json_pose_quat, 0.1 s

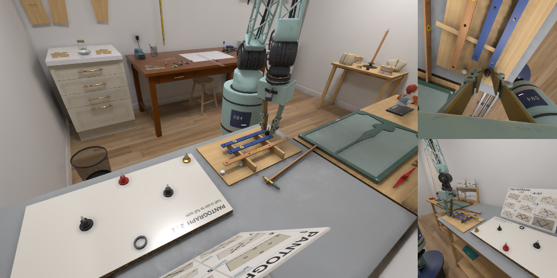R 410 150 42, -13 6 -99, -46 -89 0, 30. Base. Camera 1213 64 512, -79 -19 -58, -26 97 3
{"arm": {"position": [0.410, 0.150, 0.042], "rotation": [0.014, -0.970, 0.234, 0.069], "gripper": 0.030}, "base": [0.000, 0.000, 0.000]}

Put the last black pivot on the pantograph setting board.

{"arm": {"rotation": [0.015, -0.970, 0.234, 0.068], "gripper": 0.000}}
